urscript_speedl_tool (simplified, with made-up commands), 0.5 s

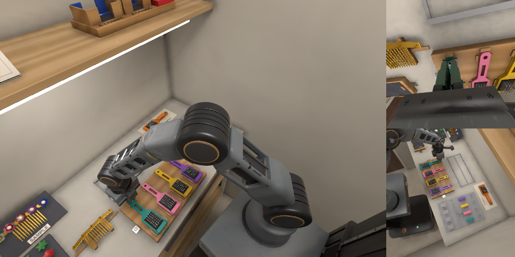R -233 689 294, -1 100 0, 56 0 83, 6. Base. Camera 759, 0 73 68, 100 -1 0

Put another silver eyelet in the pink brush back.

speedl(in_tool([-0.041, 0.162, -0.016, 0.11, 0.06, -0.44]), a=5)
rq_move(187)
set_base([0.000, 0.000, 0.000])
